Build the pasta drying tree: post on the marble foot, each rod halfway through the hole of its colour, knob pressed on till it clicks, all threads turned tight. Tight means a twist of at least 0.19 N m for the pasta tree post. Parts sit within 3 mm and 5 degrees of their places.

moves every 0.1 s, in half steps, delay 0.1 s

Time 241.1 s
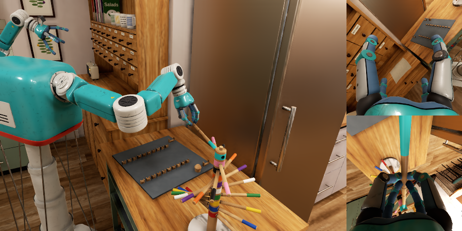C524 R520606470540590485578458454013t500487623i514500623m500513622r487500623e467572415 L345541589583555510521485403126t500573623i573500623m500427623r427500623e248560599

R504498485
R504498482
R505498484
R505498486i477501487r526501482
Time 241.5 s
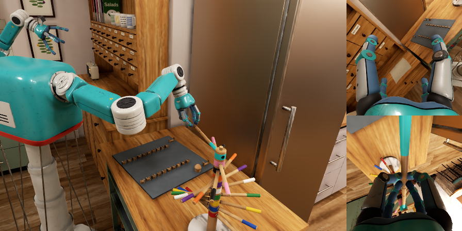C524 R521606467540590485578458454013t500487623i514500623m500513622r487500623e466573413 L345541589583555510521485403126t500573623i573500623m500427623r427500623e248560599

R501498492
hold
hold
hold
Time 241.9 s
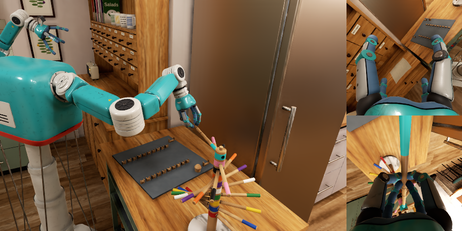C524 R522606466540590485578458454013t500487623i514500623m500513622r487500623e465574413 L345541589583555510521485403126t500573623i573500623m500427623r427500623e248560599

R501498494
R503498488
R508496477
R511496464i477501486m499475483r526501481
R516498448
